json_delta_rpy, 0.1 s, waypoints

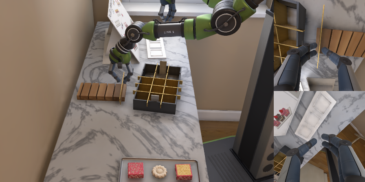R 278 -457 1021, 0 0 -100, -91 -42 0, 12, tips 0 -15 145, 12 14 146, -12 14 146. L 621 -110 934, -3 2 -100, 93 -36 -3, 11, tips 0 15 146, 12 -14 146, -12 -14 146. Base. Camera 909 1014 1725, -24 -77 -59, -95 30 0

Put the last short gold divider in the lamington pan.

{"right": {"position": {"x": -0.4, "y": 0.0, "z": 0.1}, "rotation": {"roll": -0.2, "pitch": 0.5, "yaw": 0.0}, "grip": 0.08, "thumb": {"thumb_x": 0.0, "thumb_y": -0.1, "thumb_z": 0.0}, "index": {"index_x": 0.0, "index_y": -1.5, "index_z": 0.0}, "middle": {"middle_x": 0.0, "middle_y": -1.5, "middle_z": 0.0}}, "left": {"position": {"x": 0.1, "y": 0.8, "z": -14.9}, "rotation": {"roll": 0.1, "pitch": -0.1, "yaw": 0.4}, "thumb": {"thumb_x": 0.0, "thumb_y": -0.1, "thumb_z": 0.0}, "index": {"index_x": 0.0, "index_y": 0.4, "index_z": 0.0}, "middle": {"middle_x": 0.0, "middle_y": -0.1, "middle_z": 0.0}}, "base": {"forward": 0.6, "left": 0.0, "turn_left": 0.0}}
